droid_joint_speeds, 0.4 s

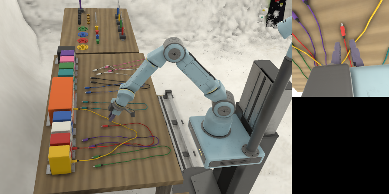R joints 17 41 9 106 -7 10 -10, 637 -92 67, 42 1 -91, 1 -100 0, 21. Torso joints 539. Base. Camera 719 1063 1138, -18 -77 -62, -98 17 7

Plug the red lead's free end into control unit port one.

[-0.06, 0.28, -0.05, -0.19, 0.02, -0.11, 0.04, 0.71, 0.000, 0.000, 0.000, 0.000]
